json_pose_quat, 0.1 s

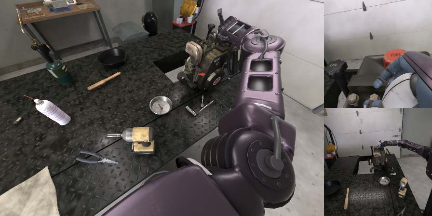R 545 -721 329, 76 -15 -63, -20 -98 0, 11, tips 12 23 104, 13 57 105, 6 36 62, -8 34 55, -18 33 50. Base. Head -34 55. Camera 110 -44 643, 47 -32 -82, -56 -83 0
{"arm": {"position": [0.545, -0.721, 0.329], "rotation": [0.043, 0.898, -0.089, 0.430], "gripper": 0.011, "thumb": [0.012, 0.023, 0.104], "index": [0.013, 0.057, 0.105], "middle": [0.006, 0.036, 0.062], "ring": [-0.008, 0.034, 0.055], "little": [-0.018, 0.033, 0.050]}, "base": [0.000, 0.000, 0.000], "head": [-0.593, 0.964]}

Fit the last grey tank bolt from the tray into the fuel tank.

{"arm": {"position": [0.542, -0.720, 0.335], "index": [0.013, 0.056, 0.105], "middle": [0.005, 0.036, 0.062], "ring": [-0.008, 0.034, 0.054]}, "head": [-0.594, 0.962]}
